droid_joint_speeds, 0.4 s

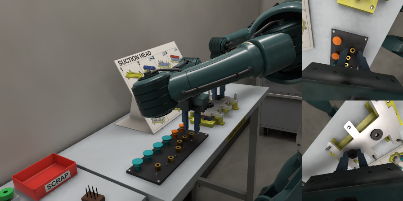R joints 75 41 -88 122 -103 89 -70, 354 -123 65, 0 0 -100, 48 88 0, 27. L joints 71 47 -88 127 72 -88 -9, 335 151 47, 1 0 -100, -100 -1 -1, 30. Torso joints 429. Base. Camera -67 893 468, 57 -75 -35, -81 -58 -8

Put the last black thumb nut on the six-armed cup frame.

[-0.12, 0.00, 0.12, 0.00, -0.05, 0.08, 2.04, 0.84, 0.00, 0.00, 0.00, 0.00, 0.00, 0.00, 0.00, 0.73, 0.001, 0.000, 0.000, 0.000]
